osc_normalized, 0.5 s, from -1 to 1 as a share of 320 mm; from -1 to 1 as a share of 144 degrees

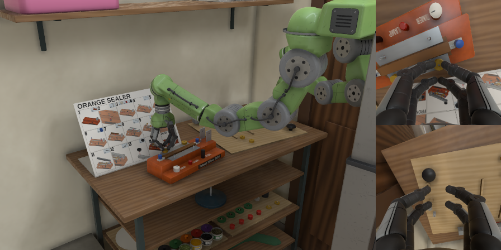R 421 -359 135, 0 0 -100, 43 90 0, 28, tips 18 -22 146, 18 22 146, -18 22 147, -18 -22 147. L 594 289 89, 0 0 -100, 39 92 0, 9, tips 19 12 145, 18 -13 146, -18 -8 144, -18 7 144. Base. Camera -375 1157 716, 64 -67 -38, -72 -69 -1

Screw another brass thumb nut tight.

[0.000, 0.000, 0.000, 0.000, 0.000, 0.000, 0.56, 0.000, 0.000, 0.000, 0.000, 0.000, 0.000, 0.000, 0.000, 0.000, 0.000, 0.000, 0.000, -0.040, -0.024, 0.000, -0.002, -0.001, -0.440, 0.87, 0.000, 0.003, 0.003, 0.000, -0.011, 0.003, 0.000, -0.008, 0.003, 0.000, 0.007, 0.000, 0.000, 0.000, 0.000]
